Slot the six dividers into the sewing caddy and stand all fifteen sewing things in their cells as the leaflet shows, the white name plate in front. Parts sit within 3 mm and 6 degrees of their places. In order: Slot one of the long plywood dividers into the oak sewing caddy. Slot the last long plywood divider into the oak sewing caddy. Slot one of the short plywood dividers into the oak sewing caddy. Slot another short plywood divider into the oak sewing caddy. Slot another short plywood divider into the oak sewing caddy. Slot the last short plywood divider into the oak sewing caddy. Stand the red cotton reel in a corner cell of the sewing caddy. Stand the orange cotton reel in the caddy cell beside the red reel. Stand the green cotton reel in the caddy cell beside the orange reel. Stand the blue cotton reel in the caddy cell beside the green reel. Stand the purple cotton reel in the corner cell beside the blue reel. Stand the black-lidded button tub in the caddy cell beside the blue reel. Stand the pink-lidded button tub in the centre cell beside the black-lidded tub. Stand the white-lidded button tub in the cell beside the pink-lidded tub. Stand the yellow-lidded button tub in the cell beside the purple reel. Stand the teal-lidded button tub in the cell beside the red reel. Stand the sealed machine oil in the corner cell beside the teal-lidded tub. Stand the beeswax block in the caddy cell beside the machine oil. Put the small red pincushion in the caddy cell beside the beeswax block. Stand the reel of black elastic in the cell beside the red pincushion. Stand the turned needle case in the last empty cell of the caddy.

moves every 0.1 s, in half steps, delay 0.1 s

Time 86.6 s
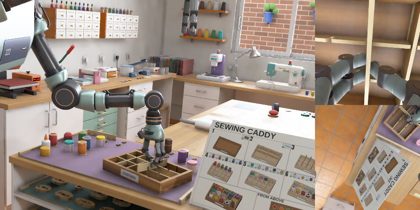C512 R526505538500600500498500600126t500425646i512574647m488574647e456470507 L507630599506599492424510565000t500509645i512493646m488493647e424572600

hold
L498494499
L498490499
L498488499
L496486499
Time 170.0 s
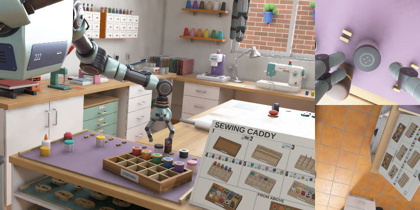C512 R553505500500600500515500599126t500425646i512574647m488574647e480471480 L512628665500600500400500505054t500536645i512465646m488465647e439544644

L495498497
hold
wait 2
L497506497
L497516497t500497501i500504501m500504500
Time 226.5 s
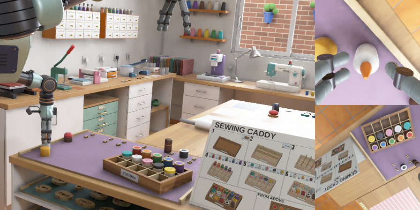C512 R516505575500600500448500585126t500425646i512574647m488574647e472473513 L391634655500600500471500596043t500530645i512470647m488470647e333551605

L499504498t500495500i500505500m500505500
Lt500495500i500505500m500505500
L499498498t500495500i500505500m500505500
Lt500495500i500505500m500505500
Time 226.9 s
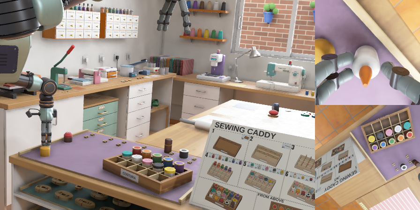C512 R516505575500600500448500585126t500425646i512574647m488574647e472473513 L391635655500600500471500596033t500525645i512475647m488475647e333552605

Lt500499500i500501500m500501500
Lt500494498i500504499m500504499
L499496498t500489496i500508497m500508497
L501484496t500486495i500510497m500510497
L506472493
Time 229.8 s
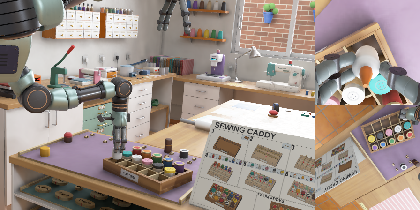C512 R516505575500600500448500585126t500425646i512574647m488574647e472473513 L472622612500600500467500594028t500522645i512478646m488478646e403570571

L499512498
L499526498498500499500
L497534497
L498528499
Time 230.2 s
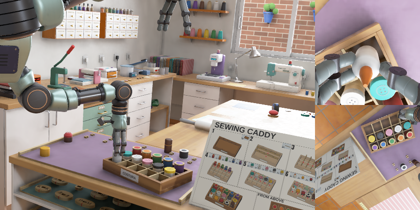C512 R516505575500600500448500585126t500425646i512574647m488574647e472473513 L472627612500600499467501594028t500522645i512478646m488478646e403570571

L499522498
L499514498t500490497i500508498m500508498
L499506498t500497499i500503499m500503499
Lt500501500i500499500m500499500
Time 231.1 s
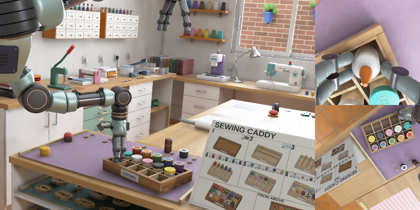C512 R516505575500600500448500585126t500425646i512574647m488574647e472473513 L472631612500600499467501594035t500526645i512474647m488474647e403570571

Lt500502500
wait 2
L499484498
L499466498t500505500i500496500m500496500
L499446498t500508500i500493500m500493500
L496438499t500506500
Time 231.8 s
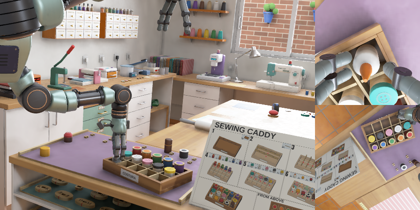C512 R516505575500600500448500585126t500425646i512574647m488574647e472473513 L472627612501600499467501594042t500530645i512471647m488471647e402570571

L484450504t500504500
L464472509
L435492520
L412502528m500499500
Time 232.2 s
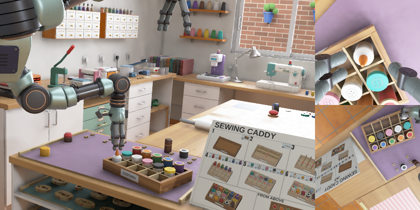C512 R516505575500600500448500585126t500425646i512574647m488574647e472473513 L469619613501600499467501594052t500535645i512466647m488466647e400571572

L396512535500502500500
L391516535
L394518534
L398518533499502502500
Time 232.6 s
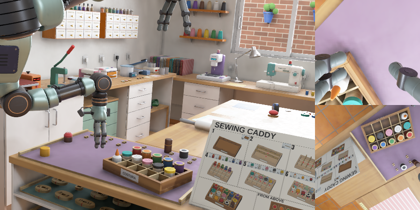C512 R515505575500600500448500585126t500425646i512574647m488574647e472473513 L447621620501600499468501595053t500536645i512466647m488466647e376576580

L403518532
L409516530502502501500
L412514528
L412514526500502500500
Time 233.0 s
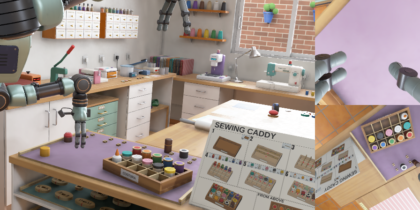C512 R516505575500600500448500585126t500425646i512574647m488574647e472473513 L429625626500600500469500595053t500536645i512466647m488466647e361574586

L417512526
L417514526
L419514526500502500500
L421512525
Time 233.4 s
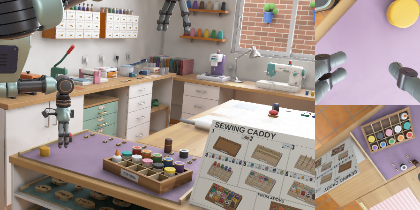C512 R515505575500600500448500585126t500425646i512574647m488574647e472473513 L410628633500600500470500595053t500536645i512466647m488466647e338562596

L430510521
L444508516
L460506512
L476502506
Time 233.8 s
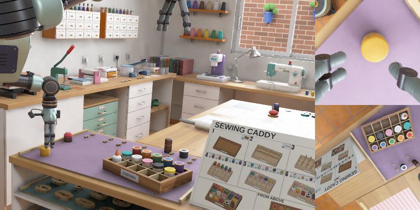C512 R515505575500600500448500585126t500425646i512574647m488574647e472473513 L398631637500600500471500596053t500536645i512466647m488466647e329554600

L487498503
L494498498
hold
hold
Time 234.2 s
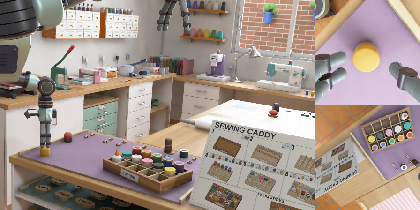C512 R516505575500600500448500585126t500425646i512574647m488574647e472473513 L395631638500600500471500596053t500536645i512466647m488466647e327551601

L499508498502500501500t500496500i500503500m500504500
L499518496t500498500i500502500m500502500
L500522494t500494499i500505499m500505499
L499514496t500496500i500505500m500505500
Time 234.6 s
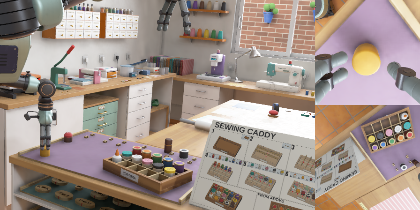C512 R516505575500600500448500585126t500425646i512574647m488574647e472473513 L394635638500600500471500596048t500533645i512468646m488468646e328554599

L499508496t500496500i500505500m500505500
Lt500496501i500504501m500504501
Lt500496500i500504500m500505500
Lt500496500i500505500m500505500
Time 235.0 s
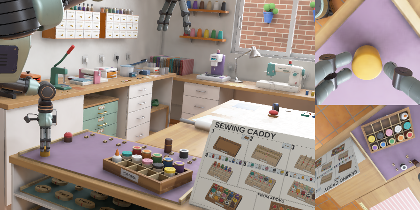C512 R516505575500600500448500585126t500425646i512574647m488574647e472473513 L394636638500600500471500596036t500527645i512474647m488474647e329555598

Lt500495500i500505500m500505500
Lt500501500i500505500m500501500
Lt500498499i500502499m500502499
Lt500493498i500504498m500505498
Lt500488497i500506498m500508498
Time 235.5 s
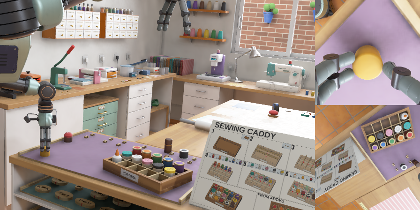C512 R516505575500600500448500585126t500425646i512574647m488574647e472473513 L395636638500600500471500596034t500528645i512476647m488476647e329555598

Lt500488497i500507498
Li500508498m500508498
Lm500509498
hold
L499494498
L499484498
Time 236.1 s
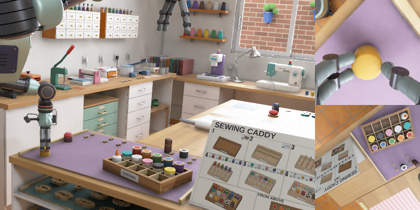C512 R516505575500600500448500585126t500425646i512574647m488574647e472473513 L394636638500600500471500596032t500526645i512477646m488476647e329555598

L502474499
L520472495
L542472490
L568472485500502500500
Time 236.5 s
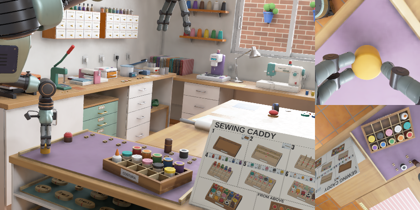C512 R515505575500600500448500585126t500425646i512574647m488574647e472473513 L397632638500600500471500596032t500526645i512477646m488476647e330555599

L583470483
L592468479500504500500
L591466478500506500500
L591466476
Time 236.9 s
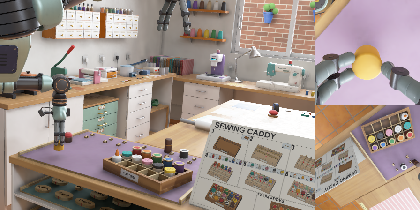C512 R516505575500600500448500585126t500425646i512574647m488574647e472473513 L412627635500600500472500596032t500526645i512477646m488476647e342564596

L592466475500504500500
L593466471500506500500
L593466469502506501500
L596464465502506501500
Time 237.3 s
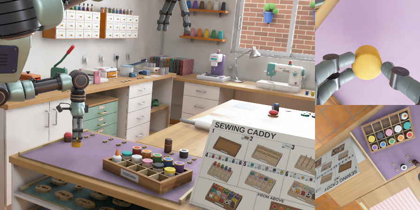C512 R516505575500600500448500585126t500425646i512574647m488574647e472473513 L433619630500600500477500597032t500526645i512477646m488476647e369573588

L595462461500506500500
L597462455500506500500
L594462450500506500500
L593464444502506499500
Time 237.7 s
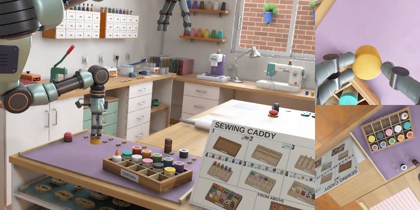C512 R516505575500600500448500585126t500425646i512574647m488574647e472473513 L453612622500600500481500598032t500526645i512477646m488476647e390573580

L591466437502504499500
L586480434500504500500
L583496435
L570522446
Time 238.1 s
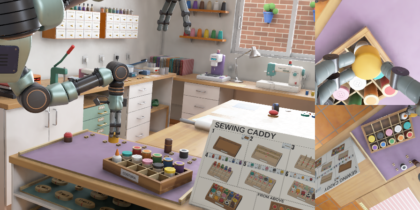C512 R516505575500600500448500585126t500425646i512574647m488574647e472473513 L470607612500600500483500599032t500526645i512477646m488476647e404570571

L552542460
L529556477
L514560487
L503550495
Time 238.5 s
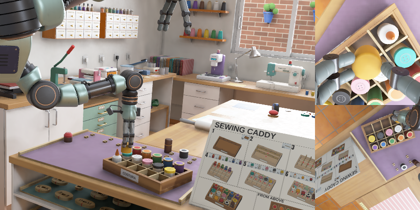C512 R516505575500600500448500585126t500425646i512574647m488574647e472473513 L482615603499600500484500599032t500526645i512477646m488476647e412566565

L499534498
L498514499
hold
hold
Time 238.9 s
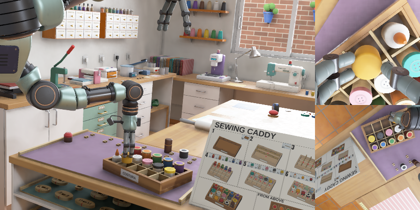C512 R516505575500600500448500585126t500425646i512574647m488574647e472473513 L482623603500600500484500599032t500526645i512477646m488476647e411567565

hold
L499510498502500499500
L497524497
L497532495
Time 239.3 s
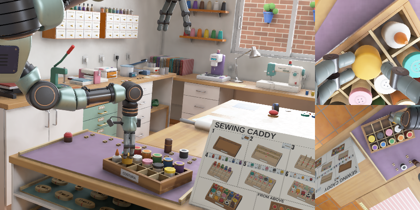C512 R516505575500600500448500585126t500425646i512574647m488574647e472473513 L482625603500600501484499599032t500526645i512477646m488476647e411567565

L499526498
L499520498
L498512499t500492498i500506499m500506499
L498506499t500497500i500502500m500502500
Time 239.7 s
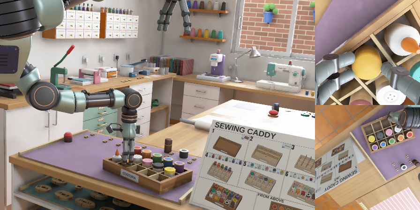C512 R516505575500600500448500585126t500425646i512574647m488574647e472473513 L482631602500600501484499599032t500526645i512477646m488476647e411567565

Lt500501500i500499500m500499500
Lt500502500i500498500m500498500
Lt500503500i500496500m500496500
hold
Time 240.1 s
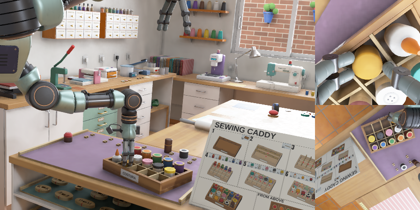C512 R516505575500600500448500585126t500425646i512574647m488574647e472473513 L482631603501600501484499599035t500528646i512476646m488476647e411567566

Li500496500m500496500
hold
Li500497500m500497500
Lt500500499i500497500m500497500
hold
Lm500498501
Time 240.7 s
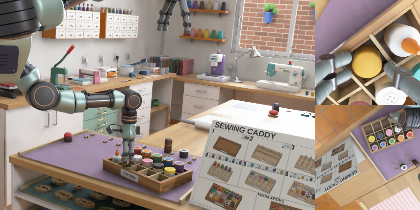C512 R516505575500600500448500585126t500425646i512574647m488574647e472473513 L482631603500600501484499599041t500529645i512472646m488472646e411567566

Li500498501m500498501
L499496498
L499482498i500499501
L496464499
L491440504i500501500
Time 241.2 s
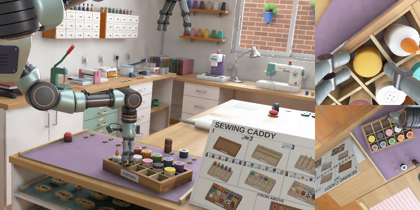C512 R516505575500600500448500585126t500425646i512574647m488574647e472473513 L482629603500600501484499599042t500529645i512470647m488470647e411567565

L480430511t500500501m500501500
L465434524
L449450536t500501501
L429476550
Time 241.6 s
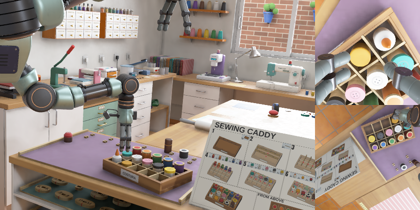C512 R516505575500600500448500585126t500425646i512574647m488574647e472473513 L477616606501600501484499599042t500530646i512471647m488471647e408568566

L413498562
L406516566
L405524568
L408528565
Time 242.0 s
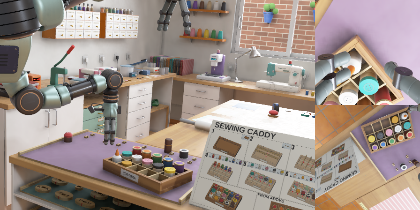C512 R516505575500600500448500585126t500425646i512574647m488574647e472473513 L458618621501600501484499599042t500530646i512471647m488471647e391573577

L414524560498500501500
L426522553
L436520545
L457512530
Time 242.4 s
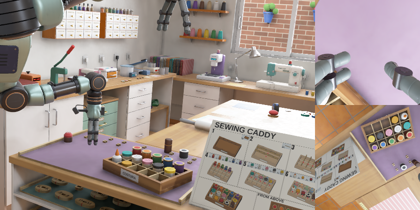C512 R516505575500600500448500585126t500425646i512574647m488574647e472473513 L443622631500600500484500599042t500530646i512471647m488471647e379573586

L471506517
L486500507
hold
L499498498
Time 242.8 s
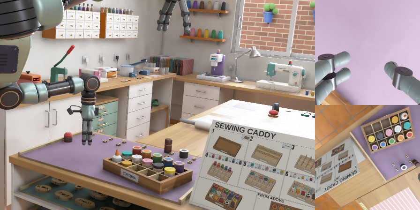C512 R516505575500600500448500585126t500425646i512574647m488574647e472473513 L438624635500600500484500599042t500530646i512471647m488471647e373572590

L499498498
B500500499
B503502489
B507506472
B511510455
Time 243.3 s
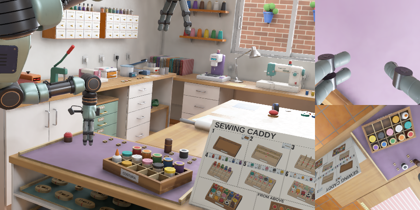C512 R518505571500600500451500587126t500425646i512574647m488574647e473473511 L443624634500600500487500599042t500530646i512471647m488471647e376572591

B512511448
B512510451
B509507466
hold
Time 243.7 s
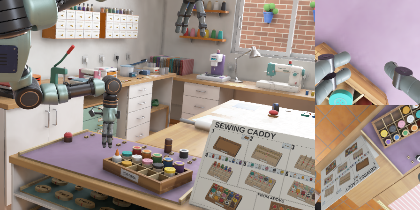C512 R531506560499600500463500593126t500425646i512574647m488574647e477473505 L464624631500600500500500600042t500530646i512471647m488471647e391572597

hold
hold
hold
hold
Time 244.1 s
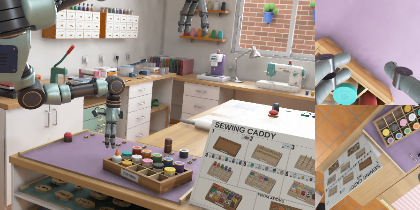C512 R530505559500600500463500593126t500425646i512574647m488574647e477473505 L463624630500600500501500600042t500530646i512471647m488471647e391572597

hold
hold
hold
hold
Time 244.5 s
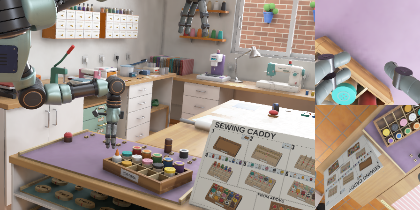C512 R531506559500600500463500593126t500425646i512574647m488574647e477473505 L464624631500600500501500600042t500530646i512471647m488471647e392572597

hold
L488496513t500501500i500499500m500499500
L479498534t500506500i500494500m500494500
L463500563500498500500
